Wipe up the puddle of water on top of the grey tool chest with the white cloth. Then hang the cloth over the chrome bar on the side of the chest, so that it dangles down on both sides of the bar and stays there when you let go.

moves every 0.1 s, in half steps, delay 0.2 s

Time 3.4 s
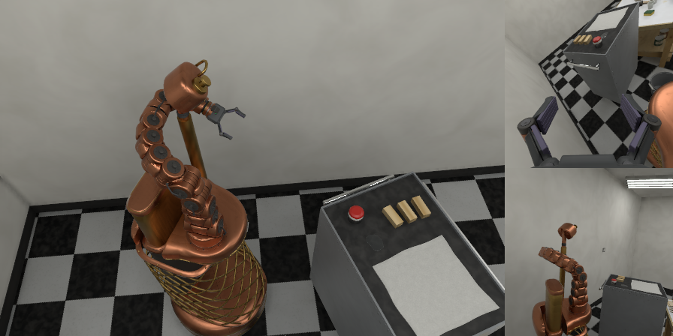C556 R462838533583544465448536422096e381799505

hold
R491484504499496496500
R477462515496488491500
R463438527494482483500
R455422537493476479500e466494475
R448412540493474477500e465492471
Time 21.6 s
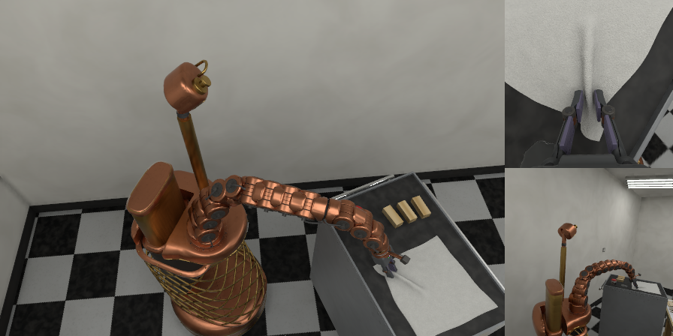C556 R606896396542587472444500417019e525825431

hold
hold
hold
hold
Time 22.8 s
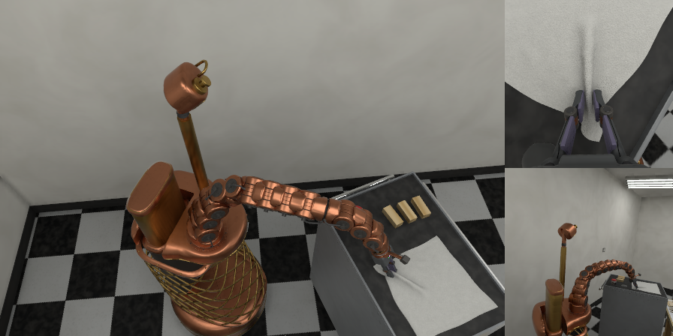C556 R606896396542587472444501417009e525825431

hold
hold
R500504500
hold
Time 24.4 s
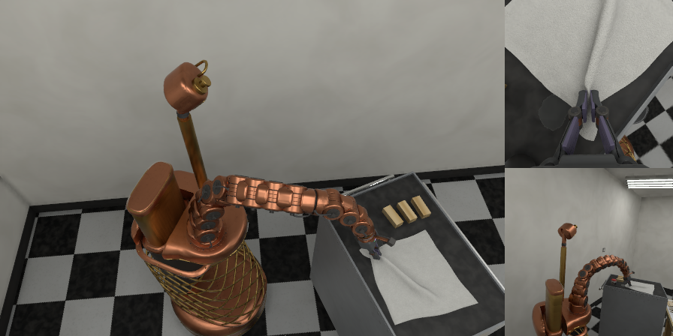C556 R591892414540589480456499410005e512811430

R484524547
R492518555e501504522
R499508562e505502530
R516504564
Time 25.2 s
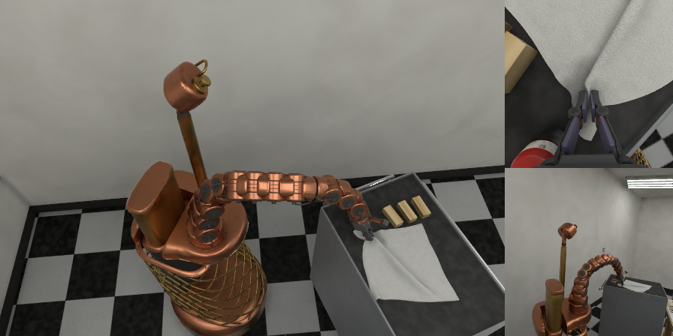C556 R594896434538591483458500409005e516813443

R549502452
R522502436
R493502430
R460502441
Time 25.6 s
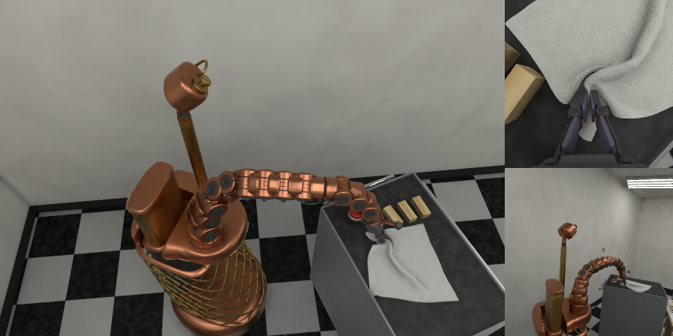C556 R604896427538591482458500409005e524819444

R443502464
R436500498
R440500526
R462502550
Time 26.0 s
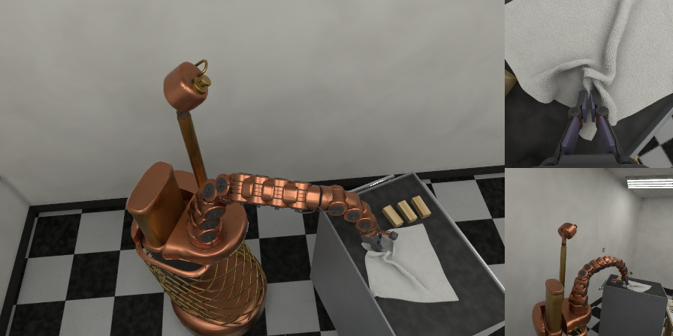C556 R594896420540590481458500409005e515814434

R487502560
R521502557
R546502543
R562502513e544540539
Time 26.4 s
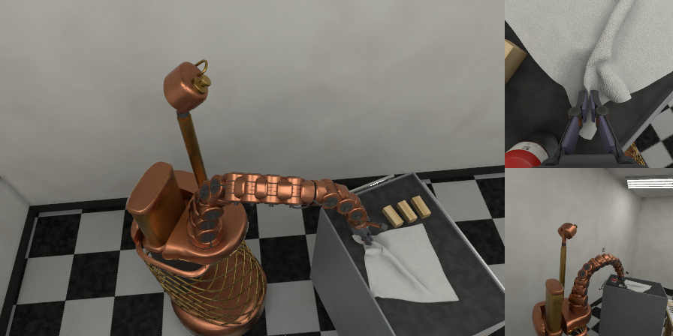C556 R591896431538591482458500409005e514811439

R562502482e541548526
R541502454
R517502437
R480502439
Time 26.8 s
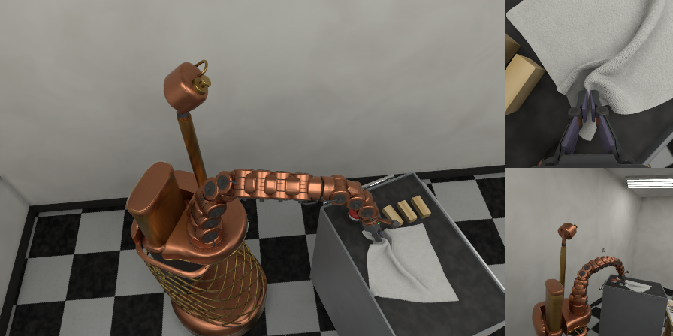C556 R602896429538591483458501409005e522819444

R455502457500500500500
R442500488
R443502519
R463500547
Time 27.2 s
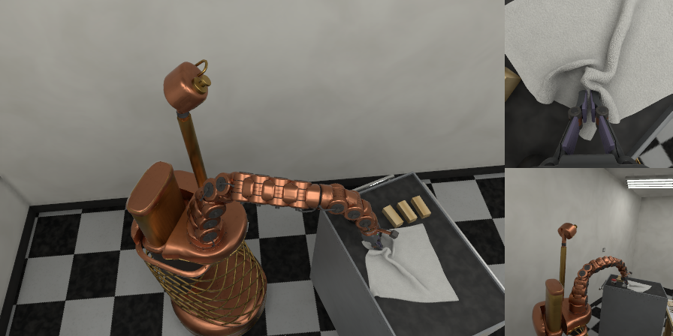C556 R595896421539590482458500409005e516815435

R490494558
R506466544
R507430521
R501408506500498498500
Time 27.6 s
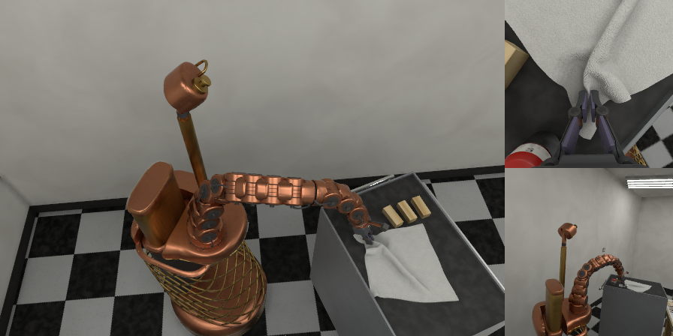C556 R591893431538591482458500409005e513811439

R502400502497498495500
R502392498496500493500
R500388500496500491500
R500388502496498491500
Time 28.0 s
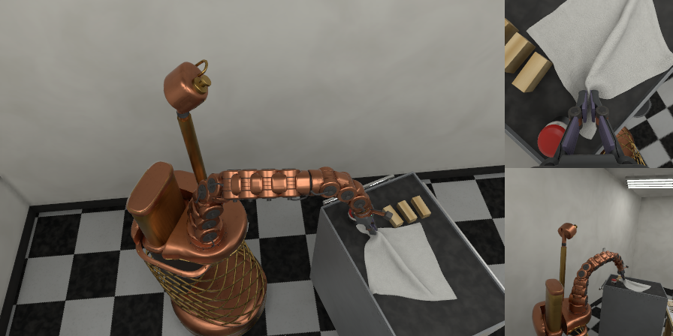C556 R591873431541589481458500409005e508801441

R500388500494498491500
R503388497494500491500
R502388500494500491500e482470522
R502390500496500491500
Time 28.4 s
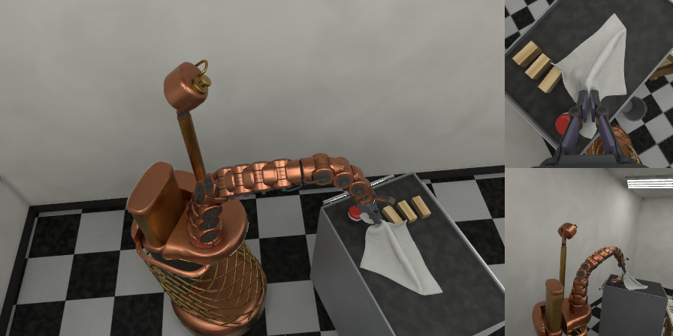C556 R591849431548585479459500409005e502791444

R500388502493500489500
R502390510491498488500
R506392525493496487500e494478546
R509402549495492487500
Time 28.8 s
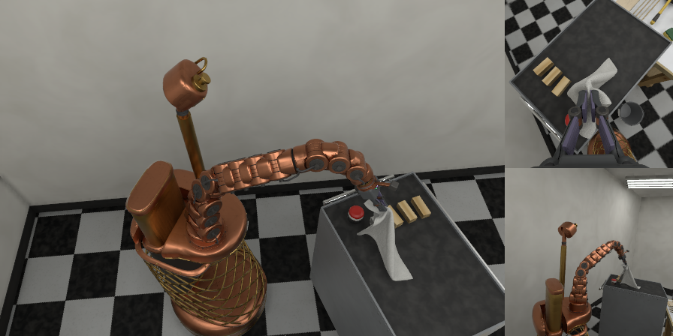C556 R592826432554581477460501408005e499784449

R513414567493488485500
R515428585492484483500
R514442591494484483500
R515454595497484484500
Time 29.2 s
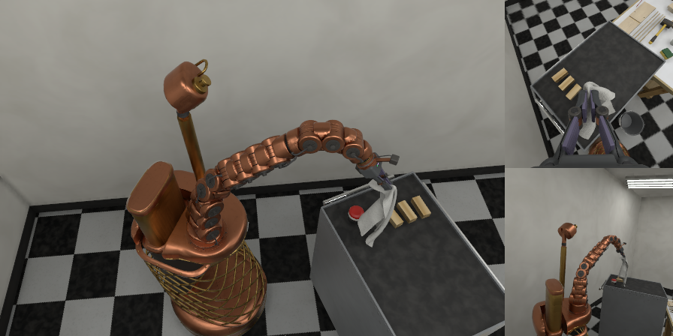C556 R594808445564574478467500406005e498781460

R516458589497484484500
R511468569497486486500
R507478548498490490500
R503488524
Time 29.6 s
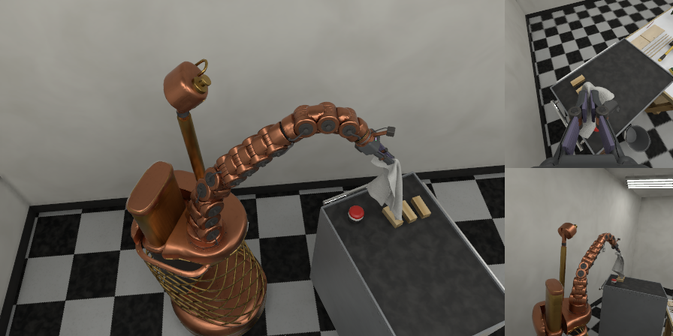C556 R596800462572567482476500403005e496779467

hold
hold
hold
hold
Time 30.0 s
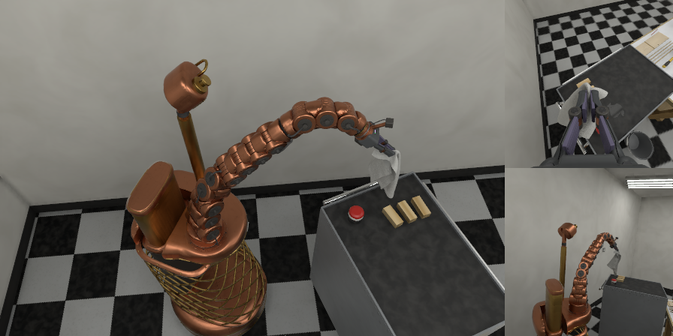C556 R597798466574565484479500402005e495779470

hold
hold
hold
hold
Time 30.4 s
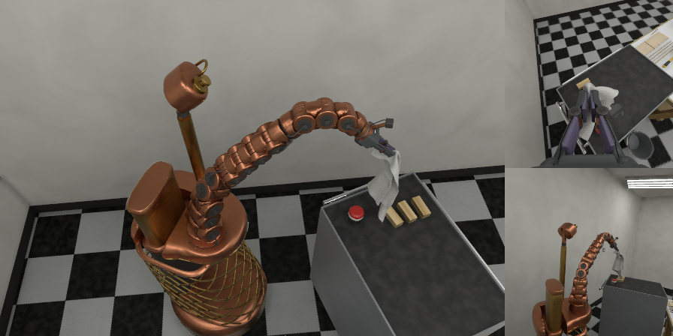C556 R597798466574565484479500402005e495779470

hold
hold
hold
hold
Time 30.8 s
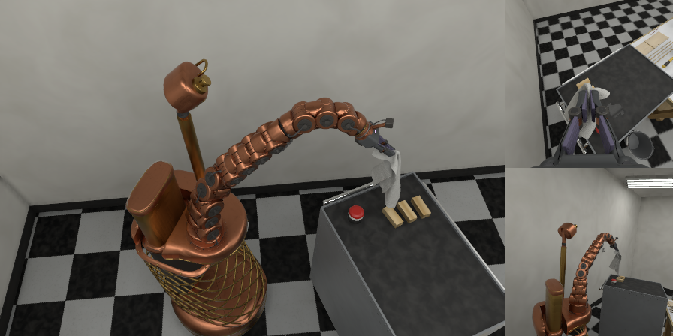C556 R597798466574565484479500402005e495779470

hold
hold
hold
hold
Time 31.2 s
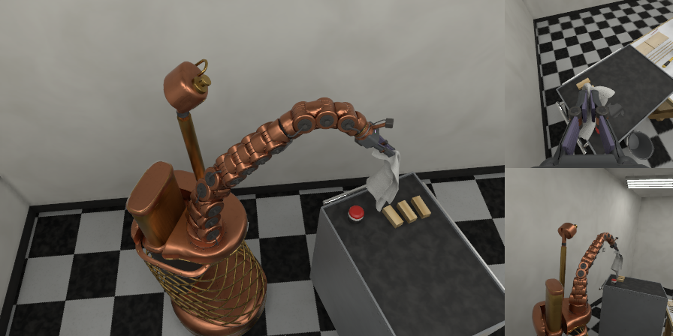C556 R597798466574565484479500402005e495779470

hold
hold
hold
hold
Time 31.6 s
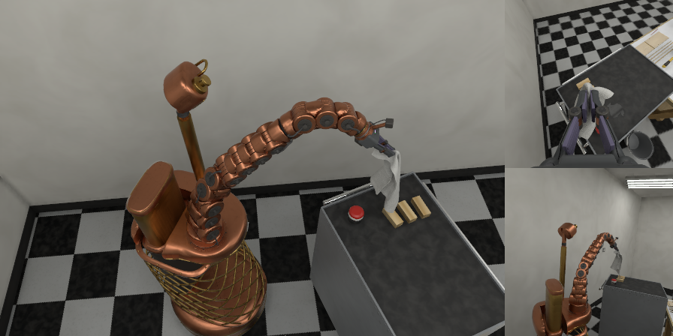C556 R597798466574565484479500402005e495779470

hold
hold
hold
hold
